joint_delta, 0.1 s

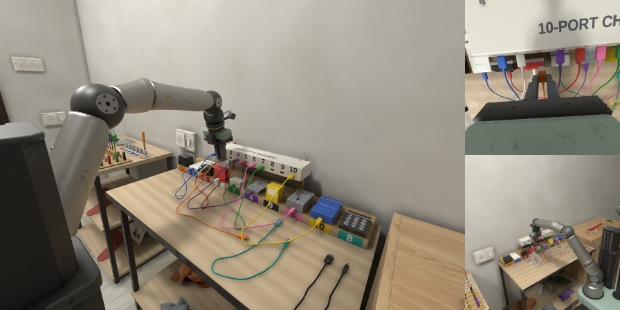R joints 60 29 -29 71 13 70 2, 157 -609 152, 0 -24 -97, -100 -1 0, 16. Torso joints 247. Base. Camera -393 -30 423, 62 -72 -31, -76 -65 2

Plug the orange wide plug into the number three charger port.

R513526505462510510499484
